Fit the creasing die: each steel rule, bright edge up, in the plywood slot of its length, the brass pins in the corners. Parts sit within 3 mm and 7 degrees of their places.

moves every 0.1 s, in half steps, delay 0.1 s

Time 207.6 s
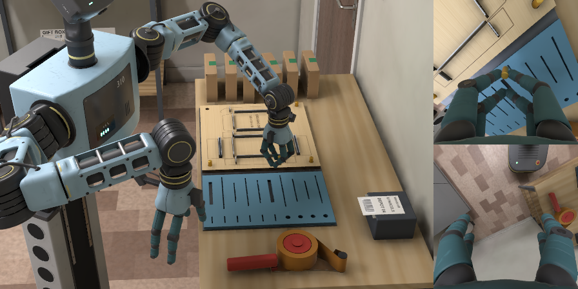C535 R477721491500600500544500590111t519434631i519566631m481566631r481434631e404677469 L539793652501600500581499441006t519510631i519487631m481495630r481506630e489700697

L425500625501474502500
L425500625500474500500
L425498625500474500500e405472534
L425498625500474500500e407474526
L427498624501474502500e411476519
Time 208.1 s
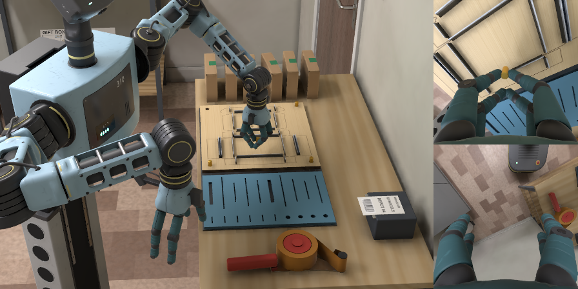C535 R477721491500600500544500590111t519434631i519566631m481566631r481434631e405677469 L525794678501600500590499457006t519510631i519487631m481495630r481506630e469693707

L426498622501474502500
L425500625501474502500
L425498625500474500500
L425500625500474500500e433484501
L425498625502474499500e439494500
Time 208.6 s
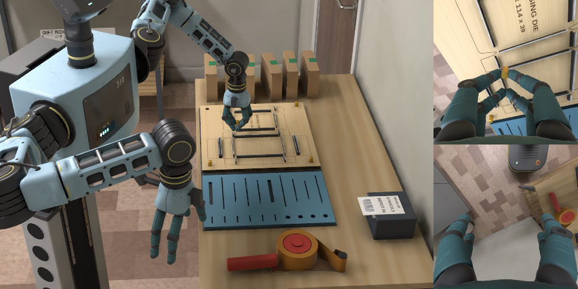C535 R477721491500600500544500590111t519434631i519566631m481566631r481434631e405677469 L510794703500600499597500474006t519510631i519487631m481495630r481506630e453688710

L425498625502474499500e443498498
R497500499 L425498625501474502500e453502497
L426500622501474502500e462508497
L429502618500474500500e468520499
L436510603502478499500
